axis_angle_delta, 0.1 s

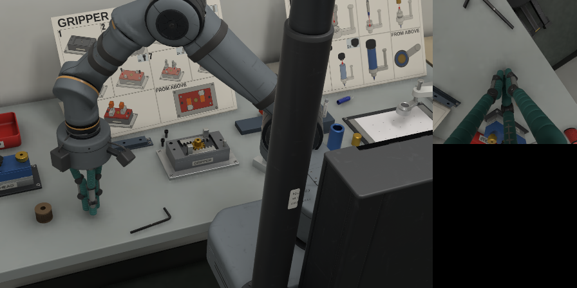R 388 345 26, 0 0 -100, -100 -1 0, 7. Base. Camera -575 488 951, 72 -31 -62, -36 -93 5

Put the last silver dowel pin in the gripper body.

position: 0.0 0.0 0.0; gripper: 0.0
